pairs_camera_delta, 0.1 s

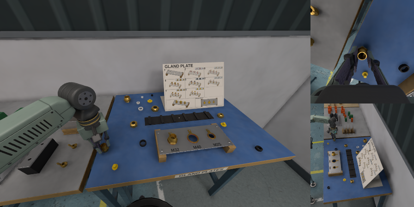R -223 176 442, 0 81 59, 81 -34 47, 23. Base. Camera 1324, 0 -81 -58

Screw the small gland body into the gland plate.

position x=+2 y=-16 z=-11 rotation rx=+0.0 ry=-1.4 rz=-1.0 grip=-10 | base forward=+0 left=+0 turn_left=+0.0
